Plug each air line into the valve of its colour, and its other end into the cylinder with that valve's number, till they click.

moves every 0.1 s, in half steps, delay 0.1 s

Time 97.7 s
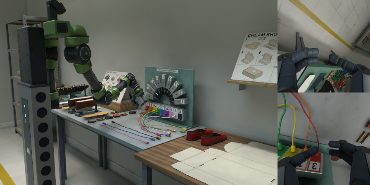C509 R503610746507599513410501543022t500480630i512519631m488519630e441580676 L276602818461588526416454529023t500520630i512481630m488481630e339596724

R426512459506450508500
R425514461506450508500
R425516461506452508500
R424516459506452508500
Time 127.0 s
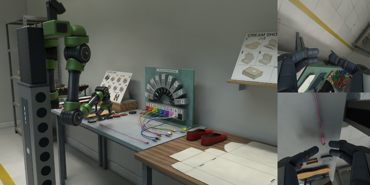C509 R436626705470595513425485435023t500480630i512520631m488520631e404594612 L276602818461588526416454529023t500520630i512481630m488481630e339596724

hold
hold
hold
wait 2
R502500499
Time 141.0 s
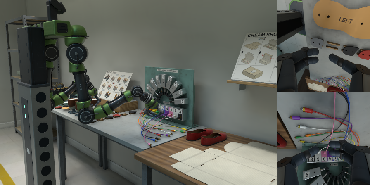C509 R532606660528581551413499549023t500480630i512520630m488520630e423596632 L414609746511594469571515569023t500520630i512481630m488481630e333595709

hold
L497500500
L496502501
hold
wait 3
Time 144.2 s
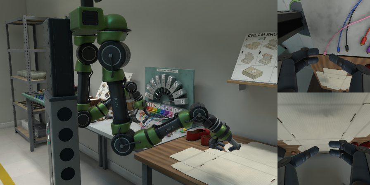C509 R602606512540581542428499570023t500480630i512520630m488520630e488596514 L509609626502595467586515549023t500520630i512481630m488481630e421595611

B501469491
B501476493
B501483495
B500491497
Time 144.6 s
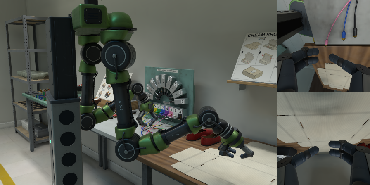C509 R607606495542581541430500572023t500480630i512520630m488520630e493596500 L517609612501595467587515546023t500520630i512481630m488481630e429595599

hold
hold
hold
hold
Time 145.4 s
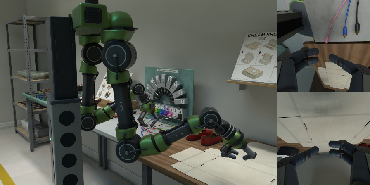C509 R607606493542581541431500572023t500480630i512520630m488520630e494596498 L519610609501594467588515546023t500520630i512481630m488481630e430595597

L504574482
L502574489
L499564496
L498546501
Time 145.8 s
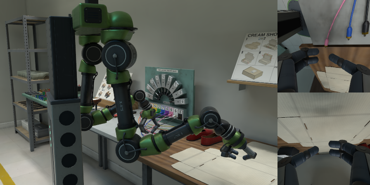C509 R607606493542581541431500572023t500480630i512520630m488520630e494596498 L520620607500594467588515545023t500520630i512481630m488481630e426595596

L497528502
L497514502
hold
hold
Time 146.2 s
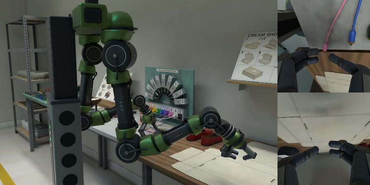C509 R607606493542581541431500572023t500480630i512520630m488520630e494596498 L520626607501594467588515545023t500520630i512481630m488481630e423594596

hold
L498516497500502500500
L498532494500504500500
L499544491500506500500
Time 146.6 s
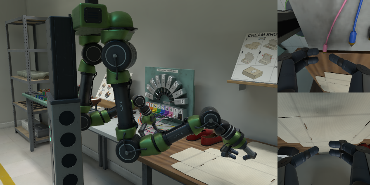C509 R607606493542581541431500572023t500480630i512520630m488520630e494596498 L519628607501594467588515545023t500520630i512481630m488481630e423594596

L498544494500508500500
L498538497
L499528498
L497520500
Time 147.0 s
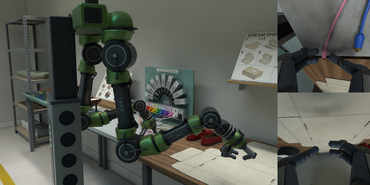C509 R607606493542581541431500572023t500480630i512520630m488520630e494596498 L519635606499594467590515541023t500520630i512481630m488481630e422594595

L497512500
L497508500
hold
hold
hold
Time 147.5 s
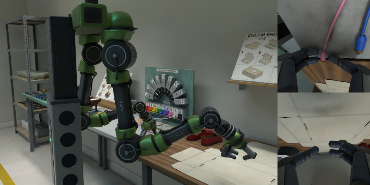C509 R607606493542581541431500572023t500480630i512520630m488520630e494596498 L520636606500595467590514541021t500519628i512481630m488481630e422594595

Lt500498501i500504500m500504500
L494506499t500497501
Li500505500m500505500
L494504499t500497501i500505500m500505500
Lt500497501i500505500m500505500
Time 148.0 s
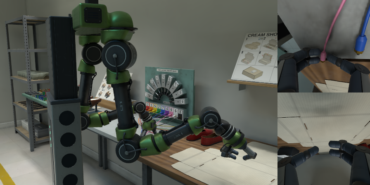C509 R607606493542581541431500572023t500480630i512520630m488520630e494596498 L520636606500595467590514541014t500515628i512485630m488485630e421594595

L494500499t500497502i500505500m500505500
L497492500t500502501i500505500m500499500
L498482501t500497498i500503498m500504498
L500470507498496501500t500486490i500511493m500512493
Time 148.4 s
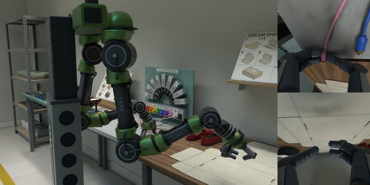C509 R607606493542581541431500572023t500480630i512520630m488520630e494596498 L519636606499595467590515541009t500515629i512489631m488487631e421594595

L504458516494492502500t500480485i500513491m500515491
L511452536490484503500t500483487
L521450556485476503500i500515490m500516490
L528448576481470504500t500485490
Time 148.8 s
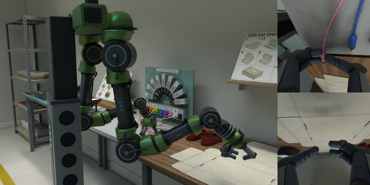C509 R607606493542581541431500572023t500480630i512520630m488520630e494596498 L521630609500593464587517545004t500510625i512489630m488488630e424594595

L533446587477464506500
L533446590475462506500
L533448590473460507500
L530450587473460507500
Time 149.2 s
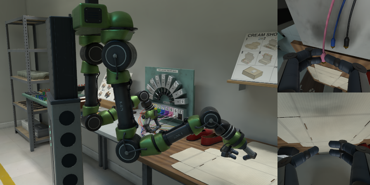C509 R607606493542581541431500572023t500480630i512520630m488520630e494596498 L527620624506587451575528560004t500510625i512489630m488489630e440596600

L529452585474460509500
L528454583476460508500
L528456581476460508500
L527458579475458506500
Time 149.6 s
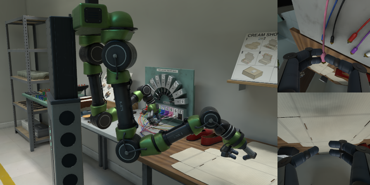C509 R607606493542581541431500572023t500480630i512520630m488520630e494596498 L532614635514581443561539569004t500510625i512489630m488489630e449596606

L526458577475458506500
L525458576475458506500
L527460575475460506500
L527460575475460506500
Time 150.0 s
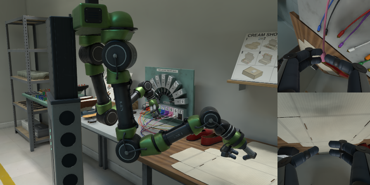C509 R607606493542581541431500572023t500480630i512520630m488520630e494596498 L536607647525573436543551575004t500510625i512489630m488489630e457594615

L527462575475460506500
L528460576475458506500
L526462577476458508500
L528460576476458508500
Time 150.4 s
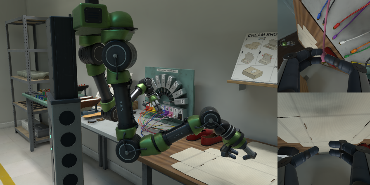C509 R607606493542581541431500572023t500480630i512520630m488520630e494596498 L541601659537564433524563574004t500510625i512489630m488489630e463591624

L526460577475460506500
L529460578475460506500
L528460581475460506500
L532460583474458509500
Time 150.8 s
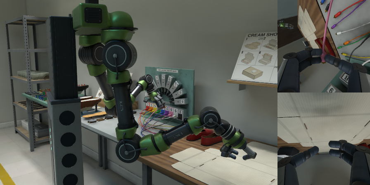C509 R607606493542581541431500572023t500480630i512520630m488520630e494596498 L546595672550556434505574567004t500510625i512489630m488489630e468586634

L534460584474458509500
L539458585473460510500
L545462583475462510500
L558480557477466509500
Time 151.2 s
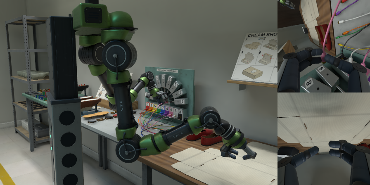C509 R607606493542581541431500572023t500480630i512520630m488520630e494596498 L554588687563549440486584553004t500510625i512489630m488489630e474577646

L569502527481470508500
L568518498487480507500
L558522485
L539518482
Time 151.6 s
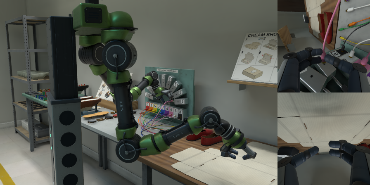C509 R607606493542581540431500572023t500480630i512520630m488520630e494596498 L564589690568547444476587543004t500510625i512489630m488489630e479573649

L524510485
hold
hold
hold
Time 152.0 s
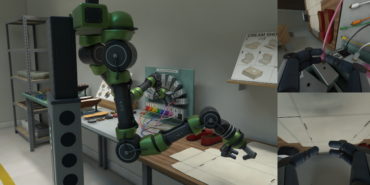C509 R607606493542581540431500572023t500480630i512520630m488520630e494596498 L567591689569547444475587543004t500510625i512489630m488489630e480573648

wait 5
L503498508499498498500
L508500514500498497500
L510498517
L511500515
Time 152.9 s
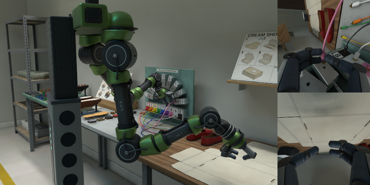C509 R607606493542581540431500572023t500480630i512520630m488520630e494596498 L568591690569546445476587543004t500510625i512489630m488489630e481573649

L511498512
L511498509
L511498509
L511498509
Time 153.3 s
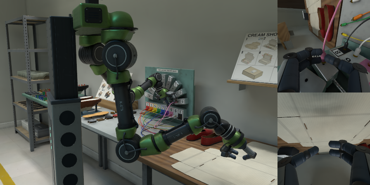C509 R607606493542581540431500572023t500480630i512520630m488520630e494596498 L570591692570546445476587543004t500510625i512489630m488489630e482571650

L513498511
L515498511t500483488i500517489m500518489
L518498514t500481485i500519487m500520487
L519498516t500479483i500521485m500522485
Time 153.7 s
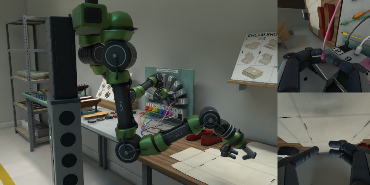C509 R607606493542581541431500572023t500480630i512520630m488520630e494596498 L571591693569546445476587542004t500510625i512489630m488488630e483569652

hold
hold
hold
hold
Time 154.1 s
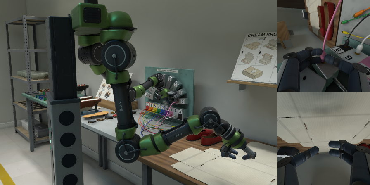C509 R607606492542581541431500572023t500480630i512520630m488520630e494596498 L572591694569546445476587543004t500510625i512489631m488488631e484568652

L504496505
L497496500
L496496498
hold
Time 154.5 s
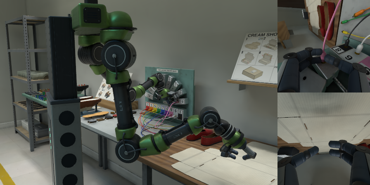C509 R607606493542581541431500572023t500480630i512520630m488520630e494596498 L572591694570546445476587543004t500510625i512489630m488489631e484568652

L497496500
L500496500
L501496502
hold
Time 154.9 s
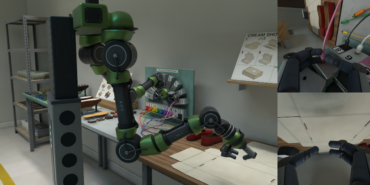C509 R607606493542581540431500572023t500480630i512520630m488520630e494596498 L572591694570546445476587543004t500510625i512489630m488489631e484569652

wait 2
L498496501t500481486i500519487m500519487
L496494501t500491494i500509493m500509493
Lt500505503i500496499m500497499
L495494504t500510504i500492500m500492500
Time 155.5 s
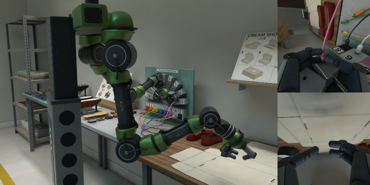C509 R607606493542581540431500572023t500480630i512520630m488520630e494596498 L572591694570546445476587543004t500510625i512489630m488489630e484569652

L495494504t500512505i500491501m500491501
L494494502m500493501
L487490509t500503501i500497500m500498500
L476482518
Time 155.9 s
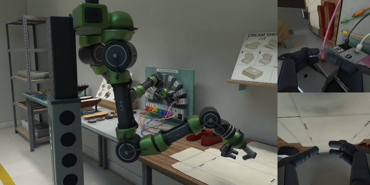C509 R607606493542581540431500572023t500480630i512520630m488520630e494596498 L572590694570546445476587543023t500521630i512481631m488481631e484568652

L455474523505504496500i500501500
L434466518510508493500t500499500
L418460492519514489500
L411456465527522486500
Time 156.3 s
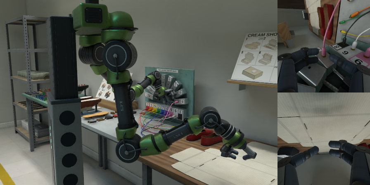C509 R607606493542581540431500572023t500480630i512520630m488520630e494596498 L566587697569546445478587545023t500521630i512481631m488481631e481569654

L414460436531528485500
L423466420534530485500
L431480411533532488500
L439494408535534490500
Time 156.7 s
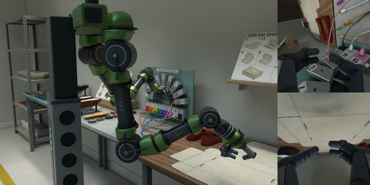C509 R607606493542581540431500572023t500480630i512520630m488520630e494596498 L552580689565551444493578562022t500520630i512481631m488481631e472579645

L445508407534536493500
L451520407534536495500
L455530407532536497500
L458538407533536498500
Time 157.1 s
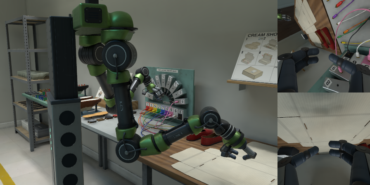C509 R607606493542581540431500572023t500480630i512520630m488520630e494596498 L544582676558558443507566574022t500520630i512481631m488481631e467585637

L462546409532536499500
L465554410531538502500
L467560413530538503500
L470566413531538505500
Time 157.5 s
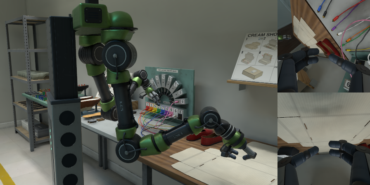C509 R607606493542581540431500572023t500480630i512520630m488520630e494596498 L537590660545569444525550583022t500520630i512481631m488481631e460592621

L472572414531538505500
L474574413531538505500
L477576413529536506500
L478576415529536506500
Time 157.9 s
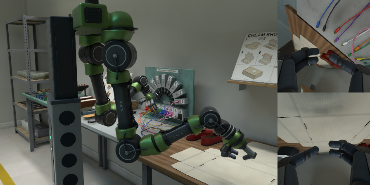C509 R607606493542581540431500572023t500480630i512520630m488520630e494596498 L533600648533579448539539584022t500520630i512481631m488481631e453595612

L479574416531536505500
L479574416531538505500
L480570421531536505500
L481566430528534505500
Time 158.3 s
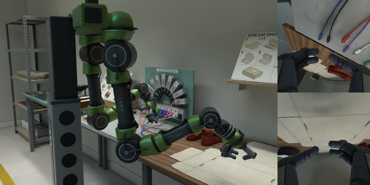C509 R607606493542581541431500572023t500480630i512520630m488520630e494596498 L529613634521588456554527580022t500520630i512481631m488481631e443596602

L484560450524528502500
L486554471518522502500
L491540487
L495526496
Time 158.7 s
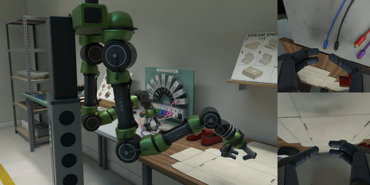C509 R607606493542581541431500572023t500480630i512520630m488520630e494596498 L527623625512593467567517572022t500520630i512481631m488481631e434596597

L497512500502502499500
hold
hold
hold
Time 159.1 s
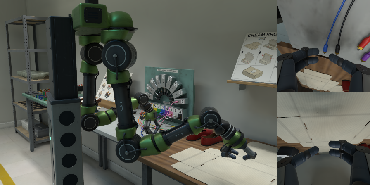C509 R607606493542581541431500572023t500480630i512520630m488520630e494596498 L526626625512594469569515571022t500520630i512481631m488481631e432596597

hold
L498500501
L498508497500502500500
L499524488501506502500
L500536483501510502500
L498540484503512500500
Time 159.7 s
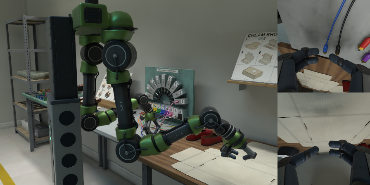C509 R607606493542581541431500572023t500480630i512520630m488520630e494596498 L526628625511594468570515570022t500520630i512481631m488481631e432596596

L497536490500510500500
L498530494
L495522494
L491514491
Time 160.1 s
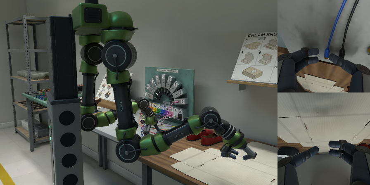C509 R607606493542581541431500572023t500480630i512520630m488520630e494596498 L526634622509595468573515566022t500520630i512481631m488481631e430595596

L483508487
L481502484
L481502487
L486508495
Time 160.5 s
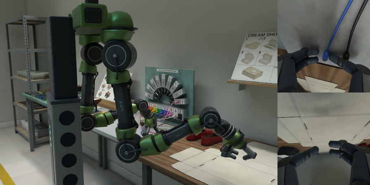C509 R607606493542581541431500572023t500480630i512520630m488520630e494596498 L525635621509594468574515566022t500520630i512481631m488481631e428595595

L493510500
hold
hold
hold
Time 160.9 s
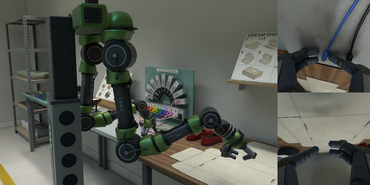C509 R607606493542581541431500572023t500480630i512520630m488520630e494596498 L524636620509594469574515566021t500519629i512481631m488481631e426595595

L494506502t500502501
Lt500502502
Lt500503502
L496496501
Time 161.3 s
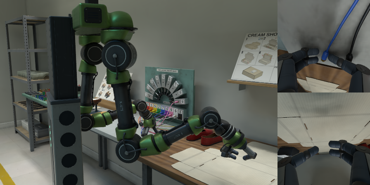C509 R607606493542581541431500572023t500480630i512520630m488520630e494596498 L524636620509594469574515566021t500519628i512481631m488481631e426595595

L496488501
L495488504t500504503
L496492505500500500500t500502502
L497500502t500499500
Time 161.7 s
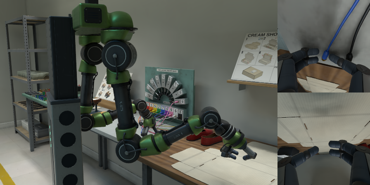C509 R607606493542581541431500572023t500480630i512520630m488520630e494596498 L523635621509594468574515566024t500522631i512481631m488481631e427595595

L498508501t500498499
L497512500
L498512501t500499499
L497510500
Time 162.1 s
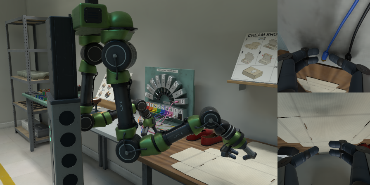C509 R607606493542581541431500572023t500480630i512520630m488520630e494596498 L523635621509595469574515566022t500520630i512481631m488481631e426595594

hold
Lt500501501
hold
Lt500502502
hold
Lt500497501i500505500m500505500
L494508499
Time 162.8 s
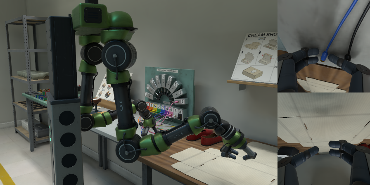C509 R607606493542581541431500572023t500480630i512520630m488520630e494596498 L523636621510595469574514566021t500519628i512481631m488481631e426595594

Lt500496501i500505500m500505500
L496506498t500497501i500505500m500505500
Lt500497502i500505500m500505500
L496506498t500499502i500505500m500501500
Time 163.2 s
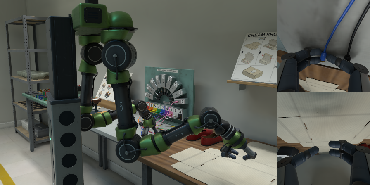C509 R607606493542581541431500572023t500480630i512520630m488520630e494596498 L523636621509595469574514566010t500514628i512487630m488486631e426595594

Lt500501501i500501500
L496506498t500491494i500508495m500509495
L496504498t500481485i500515490m500517489
Lt500476478i500521486m500522485
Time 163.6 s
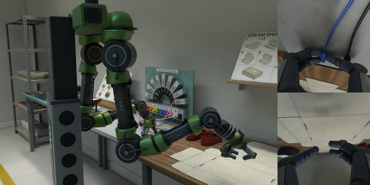C509 R607606493542581541431500572023t500480630i512520630m488520630e494596498 L523636621509595469574515566007t500512627i512489630m488488630e426595594

L497496500t500478481
L497488500t500480484
L497478500
L497468500t500482487i500519488m500519488
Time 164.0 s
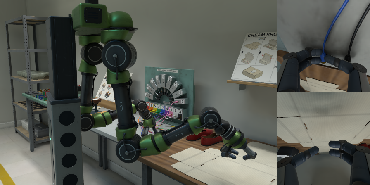C509 R607606493542581541431500572023t500480630i512520630m488520630e494596498 L523636621509595469574515566004t500510625i512489630m488488630e426595594

L498466501t500485490i500516490m500517490
L500466500t500486491i500515491m500515491
L500474500
hold
